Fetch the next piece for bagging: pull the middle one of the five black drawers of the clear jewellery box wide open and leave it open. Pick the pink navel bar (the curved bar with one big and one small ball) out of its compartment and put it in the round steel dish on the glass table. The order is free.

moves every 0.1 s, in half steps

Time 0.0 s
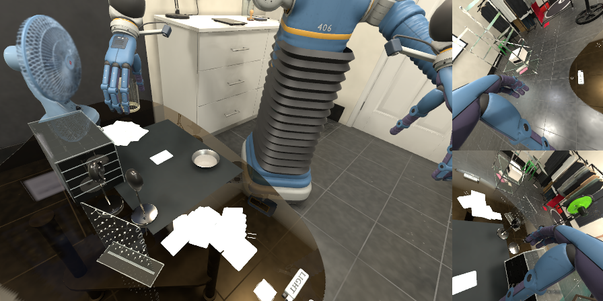C538 R439570389500600500499500400116t515473639i523611642m506611642r489611637e416465522 L596558335500600500501500600116t515527639i523389642m506389642r490388637e699553410

R501496502 L501496502
Rt508505502i500504499m500501500
Rt539529504i501518493m500510500r500505499
Rt567567490i502529487m499533495r498520496
R503494503t560599465i503539475m499541490r495534489
Rt514608447i502524483m498540481r493539480
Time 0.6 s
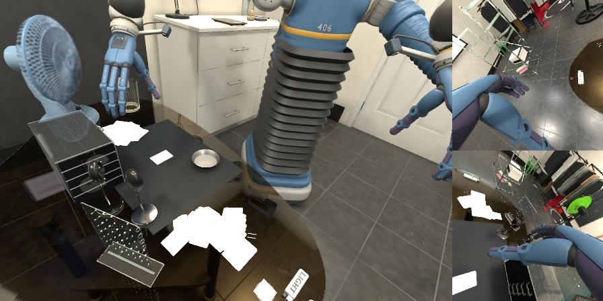C538 R439570389500600500499500400088t587540628i525643627m505644638r487634633e416465522 L596558335500600500501500600116t515527639i523389642m506389642r490388637e699553409

Rt480577457i501512490m499525483r495524484
Ri501508492m499512490r498512489
Rt484512495i501504496m500500499r499505495
Rt493497507i502492508m500460523r500487511
Rt490487515i503480517m500392514r504431527
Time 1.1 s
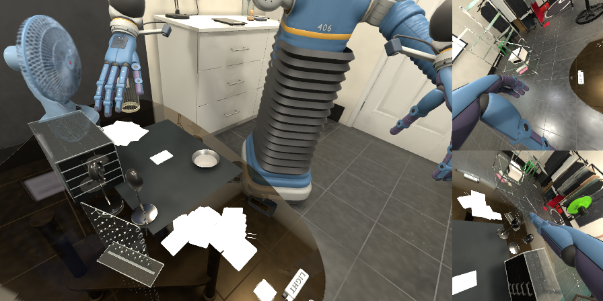C538 R439570389500600500499500400025t565617588i528656616m504656631r482657618e416465522 L596558335500600500501500600116t515527639i523389642m506389642r490388637e699553409

Rt482480518i502466524m501372458r508378494
Rt474479513i501473517m502417423r508394437
Rt482487507m501476439r503448423
Rt491494502i500493503
Rt497497502m500501494
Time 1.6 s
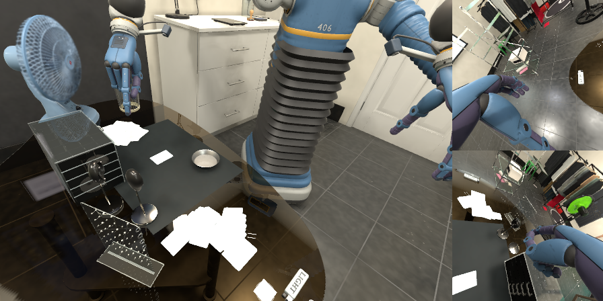C538 R439570389500600500499500400000t537592607i530621641m506530570r491528565e416464522 L596558335500600500501500600116t515527639i523389642m506389642r490388637e699553409

Rt497498502r500501497
Rt498499500 Lt508495502i500496499m500499500
Lt539471504i501482493m500491500r500495499
Lt567433490i502471487m499467495r498480496
Lt560401465i503461475m499459490r495463487
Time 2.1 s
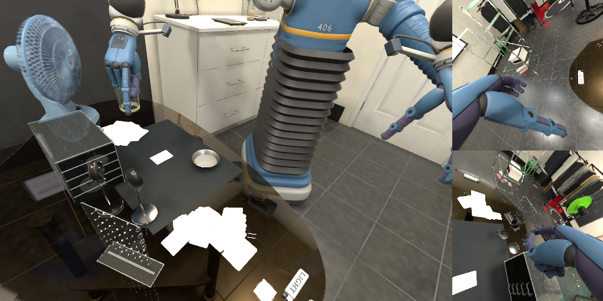C538 R439570389500600500499500400000t535590607i530619641m506531568r491529562e416465522 L596558335500600500501500600108t560496641i524370635m506374642r489380636e699553410

Lt514392446i502476483m498459481r494465484
Lt478422456i501488490m499474483r495477485
Lt478465481i501492492m499488490r497488489
Lt489492498i501496496m500500499r499493493
Lt495505509i502508508m500540523r500512509
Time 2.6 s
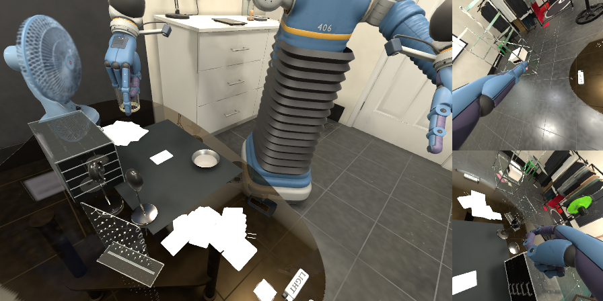C538 R439570389500600500499500400000t535590607i530619641m506531568r491529562e416465522 L596558335500600500501500600033t570385586i527341613m504332622r482340615e699553410

Lt487512516i503520518m501608514r504576527
Lt478518517i502534524m501628458r508625490
Lt472517512m501584423r508605435
Lt482514507i500516508m501524439r504547424
Lt491506500i500508503
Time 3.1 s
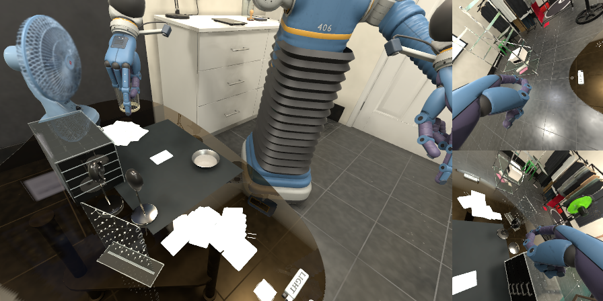C538 R439570389500600500499500400000t535590607i530619641m506531568r491529562e416465522 L596558335500600500501500600000t539407608i530377640m506470574r491473574e699553410

Lt496504501m500499494
Lr500499497
R499500506497502503500 L494498505500502500500t498501500
R497506513495502504500 L485500510498506501500
R495518525491504508500 L466506518500514503500
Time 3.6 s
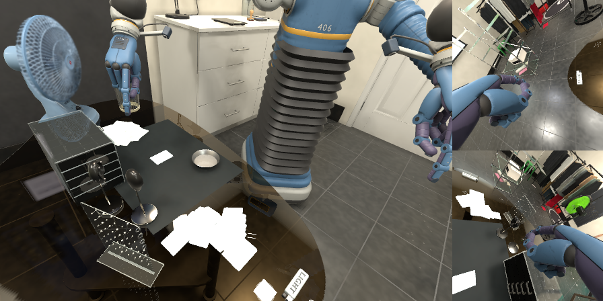C538 R438571390499600499498499400000t535590607i530619641m506531568r491529562e416464523 L594558335500600500503500600000t535410607i530382641m506469568r491471562e698553409

R491532539486506514500 L444512526501522504500
R487542547483508517500 L427516534499528506500
R485546548481508518500e487542541 L421516536499530506500
R484546550480508519500e491538536 L418516536499530506500
R485548551478510521500e491538533 L416516536499530506500
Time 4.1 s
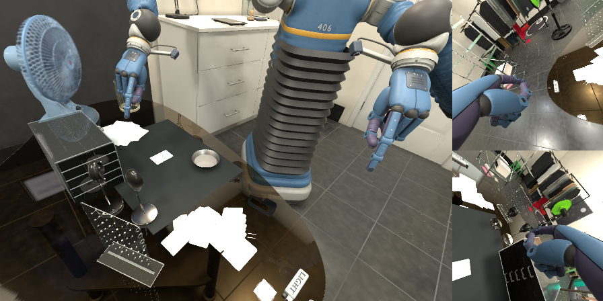C538 R433582401484598484492483402000t535590607i530619641m506531568r491529562e415469534 L576563343496600500527501596000t535410607i530382641m506469568r491471562e690558409

R486550553478510521500 L415520539499532506500
R483552555477510522500 L411518540499534506500e452512498
R481556559476510525500 L403522543501536507500e446512498
R482560556475510523500 L399522544499538508500
R479560551477510522500 L401524543499538508500
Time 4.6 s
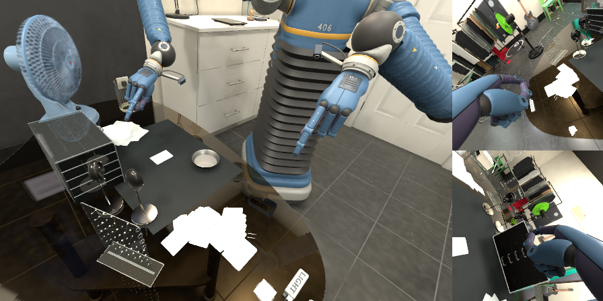C538 R427597414464587467489461409000t535590607i530619642m506531568r491529562e413480540 L551569354492600502555503583000t535410607i530382642m506469568r491471562e678561409

R475558533481508518500 L399522541499538506500
R470554514486506514500 L398520543499538506500
R468550493490504510500 L399520544499538508500
R471542480 L401522543499536508500e431508505
R477528478 L401522543501536507500
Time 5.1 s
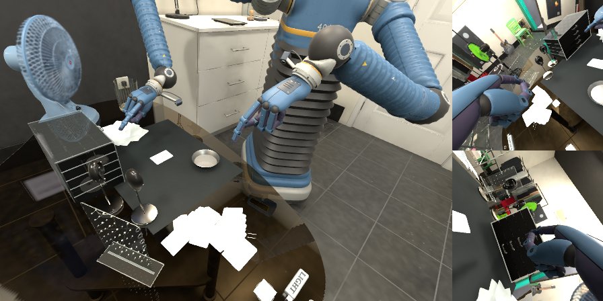C538 R419611415454579459489449415000t535590607i530619642m506531568r491529562e411491535 L523576365488599505580506560000t535410607i530382642m506469568r491471562e661564410

R484514484 L399520544501538507500e426488499
R491504492 L399520544499538508500e436458485
L401520543499538508500e440428474
L401520543499538508500e433416475
L401520543501536507500e421420482
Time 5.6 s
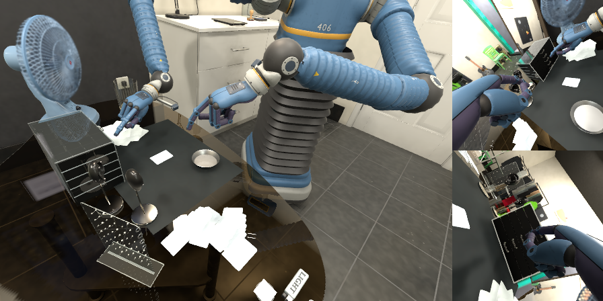C538 R417614413454579459489449415000t535590607i530619642m506531568r491529562e411493533 L496582376485598510595511529000t535410607i530382642m506469568r491471562e645551406

L410518538501534507500e416434492
L420516532499530506500e419448502
R503494500 L442510524499522506500e433460506
L463504518498514504500e451470507
L484500508500506503500e470484504
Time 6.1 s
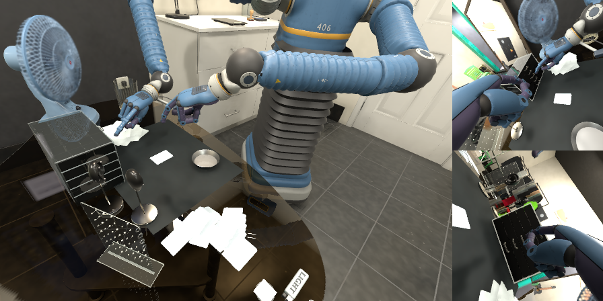C538 R417614413454579459489449415000t535590607i530619642m506531568r491529562e411493533 L477587383484598513599515506000t535410607i530382642m506469568r491471562e628537405

hold
hold
hold
hold
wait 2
R503492500 L504494502
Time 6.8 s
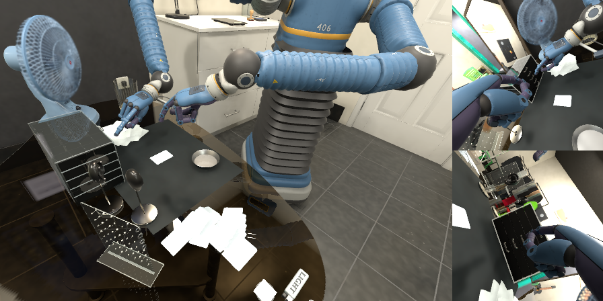C538 R417614413454579459489449414000t535590607i530619642m506531568r491529562e411494533 L476587384484598514599516505000t535410607i530382642m506469568r491471562e628536404

L504492502
hold
hold
R499496498 L503496503
R486504486
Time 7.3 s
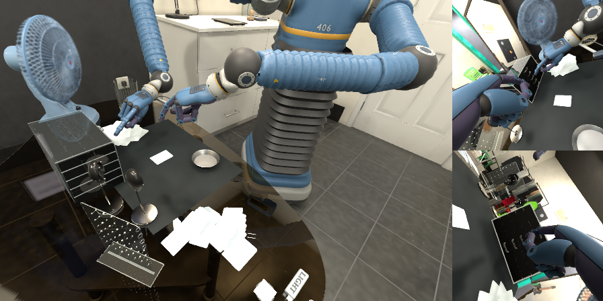C538 R416614413454579459489449414000t535590607i530619642m506531568r491529562e411493533 L477587384484598514599516505000t535410607i530382642m506469568r491471562e628536404

R470512473
R469514471
R477506478
R489502486
R495504494
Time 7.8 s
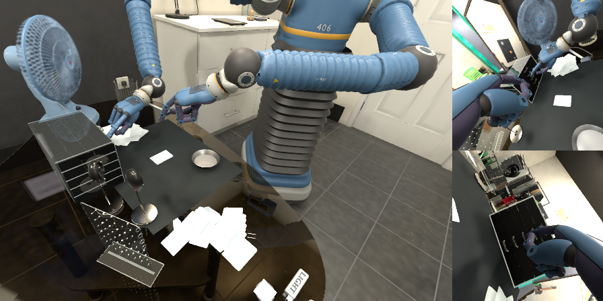C538 R410617406454579459489449414000t535590607i530619642m506531568r491529562e410498531 L477587384484598514599516505000t535410607i530382642m506469568r491471562e628536404

R499506498
R500508500
R503504503
R504502505i500498501
R508500509i501496502
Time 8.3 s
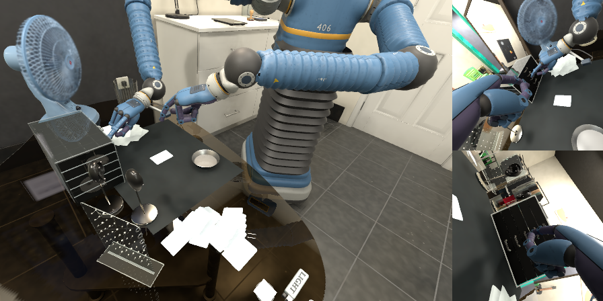C538 R410619407453578459489449415000t535590607i529622640m506531568r491529562e410499530 L477587384484598514599516505000t535410607i530382642m506469568r491471562e628536404

R516498516i501495502
R523498525i501494502
R531498534i501493502
R538498544i502493503
R548498552i502493503
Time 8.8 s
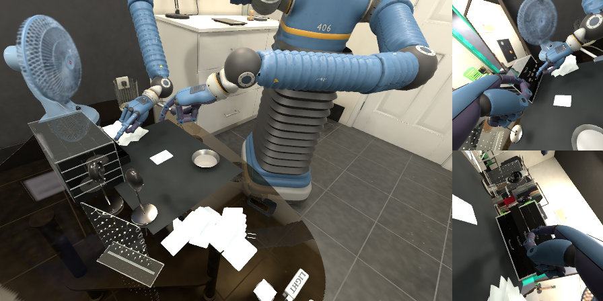C538 R417619414453578458489448415000t535590607i529621641m506531568r491529562e410497531 L477587384484598514599516505000t535410607i530382642m506469568r491471562e628536404

R554500559i501492503
R556500562i501493502
R555496561i500502499
R554492559i499505498
R546482550
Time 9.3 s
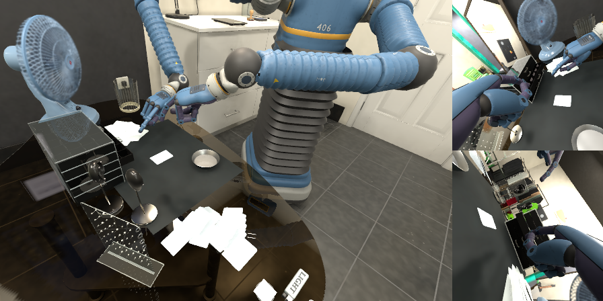C538 R431619430453578459489449415000t535590607i530617642m506531568r491529562e411493533 L477587384484598514599516505000t535410607i530382642m506469568r491471562e628536404

R536470538
R521452522
R510442510
R499454498504496499500
R492472491512490495500
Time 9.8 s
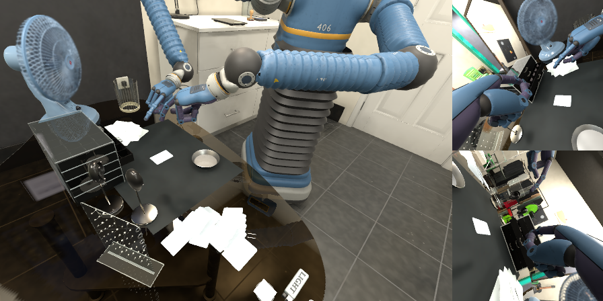C538 R434609433455580460491451413000t535590607i529618642m506531568r491529562e412484538 L477587384484598514599516505000t535410607i530382642m506469568r491471562e628536404

R487478485518482493500
R485476479524478491500
R481474477525476490500
R481472477525474490500
R484472477525474490500
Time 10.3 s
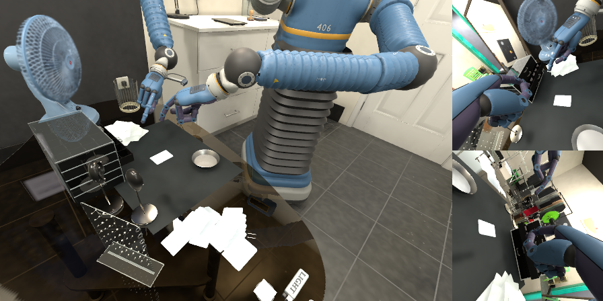C538 R430604428469590471507471404000t535590607i529618642m506531568r491529562e415471542 L477587384484598514599516505000t535410607i530382642m506469568r491471562e628536404

R482472476525476490500
R482474476525476490500
R482474476525476490500
R485476479524476491500
R486476480522478492500
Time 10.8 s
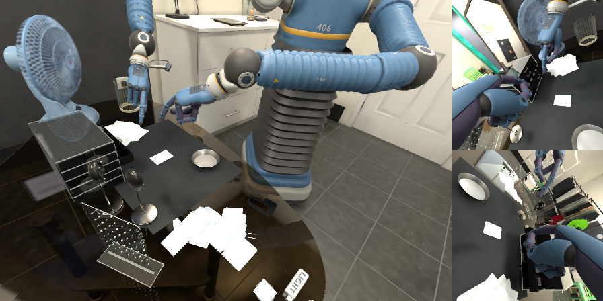C538 R427599422481597487526492404000t535590607i529618642m506531568r491529562e419458534 L477587384484598514599516505000t535410607i530382642m506469568r491471562e628536404

R486478480521480491500
R487476477521480491500
R485476476524478491500
R485476476524476491500
R487478477524476491500
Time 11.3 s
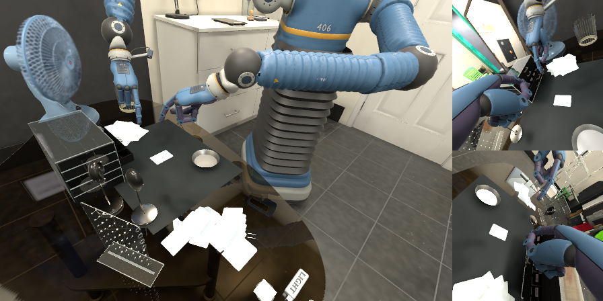C538 R423594417490599504545508411000t535590607i529618642m506531568r491529562e425445514 L477587384484598514599516505000t535410607i530382642m506469568r491471562e628536404

R488482482519482492500
R493486488513488494500
hold
hold
hold
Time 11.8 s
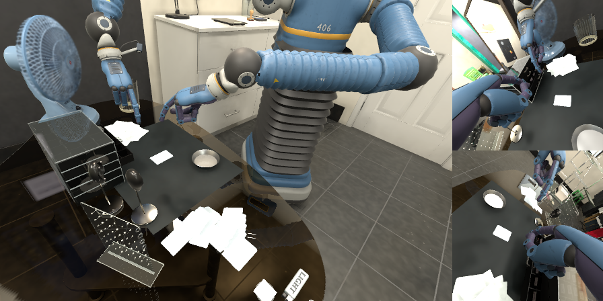C538 R422593415493599512552514416000t535590607i529618642m506531568r491529562e427443505 L477587384484598514599516505000t535410607i530382642m506469568r491471562e628536404

R492498499498502501500
R478500495498504501500
R460504489497506503500
R446506485495508504500
R438506484495510504500
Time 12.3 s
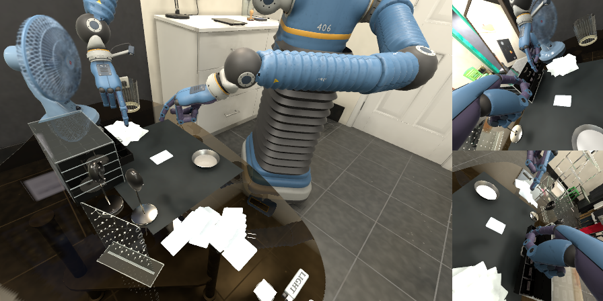C538 R412594412492599510547513413000t535590607i529618642m506531568r491529562e426446505 L477587384484598514599516505000t535410607i530382642m506469568r491471562e628536404

R439506486495510504500
R454504488498508504500
R471500493498504504500
R487496497
hold
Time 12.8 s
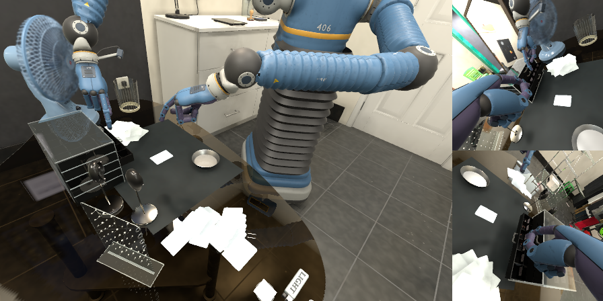C538 R403596409490599509543512410000t535590607i529618642m506531568r491529562e424451504 L477587384484598514599516505000t535410607i530382642m506469568r491471562e628536404

R501496502
hold
R501496502500502500500
hold
hold
R505504503502510499500
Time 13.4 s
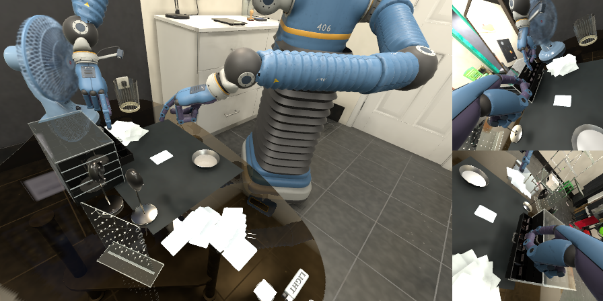C538 R403596409491599509542512410000t535590607i529618642m506531568r491529562e424451504 L477587384484598514599516505000t535410607i530382642m506469568r491471562e628536404

R508514506505520496500
R510518510505526493500
R510518510505526493500
R509518511506526495500
R508518509505524496500
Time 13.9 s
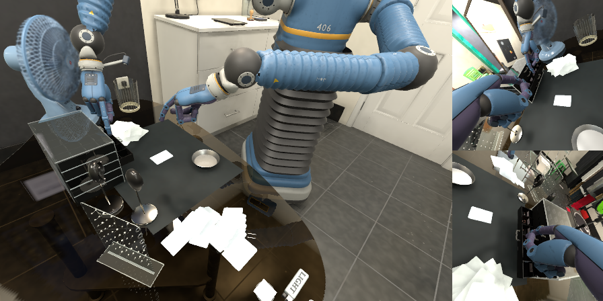C538 R405602412498599516521516403000t535590607i529618642m506531568r491529562e425450498 L477587384484598514599516505000t535410607i530382642m506469568r491471562e628536404

R507518505503516497500
R504522505
R503518503
R503512503
R503502503
